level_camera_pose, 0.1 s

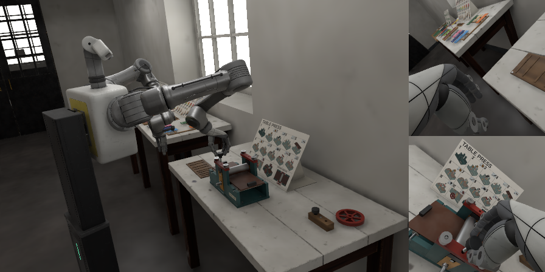R 16 567 1470, 1 100 0, 92 -1 39, 24, tips 15 30 134, 25 70 135, 7 71 135, -11 64 132. L -303 632 1753, 0 100 0, 13 0 -99, 38, tips 14 -24 134, 25 -78 136, 6 -78 136, -11 -78 131. Base. Camera 794, -3 31 95, 99 11 0
R504642617501600500592499539024t500500500i500500500m500500500r500500500 L424658688500600500513500401038t500500500i500500500m500500500r500500500 B500500500

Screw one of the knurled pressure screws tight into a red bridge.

R504642617503600500592498539009t500517495i498489497m500493498 Lm500499499r500499500
